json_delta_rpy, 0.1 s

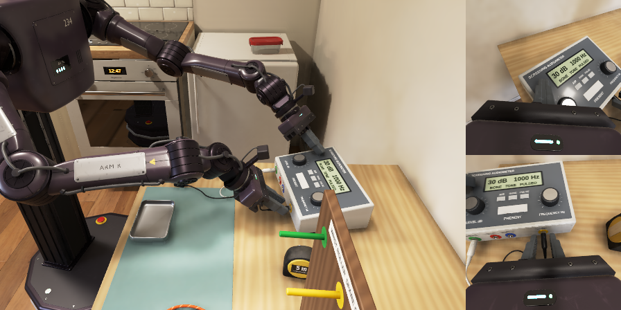R 741 -162 35, 72 22 -66, 30 -95 1, 26. L 825 29 83, 71 -29 -64, -38 -92 0, 0. Camera 754 -767 581, -17 81 -56, 98 21 0

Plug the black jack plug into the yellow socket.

{"right": {"position": {"x": 0.1, "y": 0.1, "z": 0.0}}, "left": {"position": {"x": 0.0, "y": 0.1, "z": 0.0}}}
